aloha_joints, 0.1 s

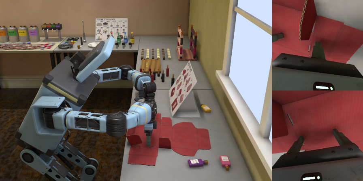R joints 124 13 -100 83 92 -81 69, 542 -25 15, 0 0 -100, -1 100 0, 99. L joints 116 46 -87 103 -89 79 -123, 523 183 32, 0 -21 -98, -1 98 -21, 0. Torso joints 317. Base. Camera 674 -1495 1010, -12 90 -42, 99 13 -2
[2.024, 0.796, -1.517, 1.792, -1.545, 1.375, -2.146, 0.00, 2.160, 0.228, -1.738, 1.450, 1.602, -1.410, 1.207, 0.90, 0.317, 0.000, 0.000, 0.000]

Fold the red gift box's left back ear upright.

[1.995, 0.831, -1.477, 1.633, -1.484, 1.356, -2.352, 0.00, 2.143, 0.220, -1.751, 1.438, 1.593, -1.399, 1.204, 0.91, 0.317, 0.000, 0.000, 0.000]
